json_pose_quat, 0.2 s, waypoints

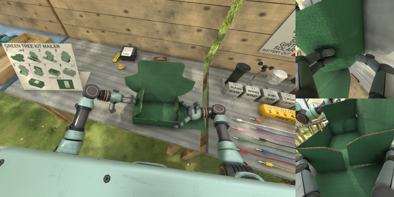R 455 -108 36, -2 98 -19, 99 -1 -14, 126, tips 0 -92 134, 12 99 132, -12 98 132. L 472 129 84, 22 -80 -56, 30 60 -74, 45, tips 0 32 129, 12 -29 128, -12 -31 131. Base. Head 7 56. Camera 123 8 660, 55 7 -83, 12 -99 0
{"right": {"position": [0.455, -0.108, 0.036], "rotation": [0.486, -0.579, -0.511, -0.410], "gripper": 0.126, "thumb": [0.000, -0.092, 0.134], "index": [0.012, 0.099, 0.132], "middle": [-0.012, 0.098, 0.132]}, "left": {"position": [0.472, 0.129, 0.084], "rotation": [0.170, 0.088, 0.878, -0.439], "gripper": 0.045, "thumb": [0.000, 0.032, 0.129], "index": [0.012, -0.029, 0.128], "middle": [-0.012, -0.031, 0.131]}, "base": [0.000, 0.000, 0.000], "head": [0.120, 0.980]}

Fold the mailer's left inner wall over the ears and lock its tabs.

{"right": {"position": [0.455, -0.106, 0.036], "rotation": [0.487, -0.577, -0.512, -0.409], "thumb": [0.000, -0.090, 0.135], "index": [0.012, 0.093, 0.136], "middle": [-0.012, 0.096, 0.133]}, "left": {"position": [0.471, 0.121, 0.079], "rotation": [0.164, 0.073, 0.899, -0.400], "gripper": 0.051, "thumb": [0.000, 0.034, 0.130], "index": [0.012, -0.038, 0.134], "middle": [-0.012, -0.033, 0.131]}, "head": [0.118, 0.980]}
